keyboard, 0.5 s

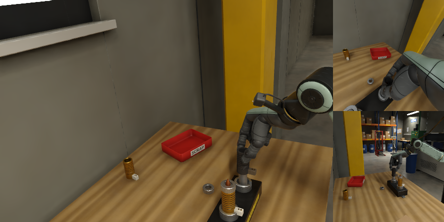R 154 397 604, -42 91 1, 1 0 100, 12, tips 19 33 148, 21 77 150, 8 53 84, -13 49 74. Base. Camera 553, -5 39 92, 99 11 0

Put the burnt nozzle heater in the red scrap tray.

> a7 r66 w16 x12 thumb 1 1 0 middle 0 1 -5 ring 0 1 -5
